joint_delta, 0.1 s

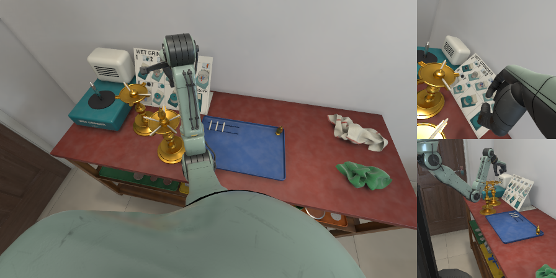R joints -40 39 117 5 -108 0, 530 429 331, 11 16 -98, 70 69 18, 6, tips 22 38 129, 24 74 131, 8 53 89, -13 48 79. Torso joints 597. Base. Head 28 57. Camera 92 33 784, 48 26 -84, 47 -88 0

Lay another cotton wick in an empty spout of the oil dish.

R574465514605521402501t500499500i500500500m500500500r500500500 B500500500
